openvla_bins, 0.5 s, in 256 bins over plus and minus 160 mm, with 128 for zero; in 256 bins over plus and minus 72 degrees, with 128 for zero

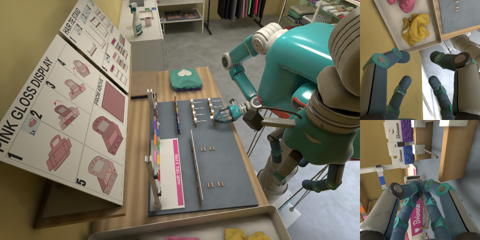R 191 -7 1074, -92 33 23, 33 94 -1, 0, tips 0 -7 124, 7 0 123, 0 6 124, -6 0 123. L 188 83 341, 3 69 72, -57 -58 58, 42, tips 0 28 123, 28 0 123, 0 -28 123, -28 0 123. Base. Camera 861, -3 -69 -72

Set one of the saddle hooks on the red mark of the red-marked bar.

88 171 61 127 126 132 0 128 128 128 128 127 128 128 128 128 127 127 129 128 128 128 128 128 128 85 128 128 128 128 128 128 128 128 128 128 128 128 128 128 128
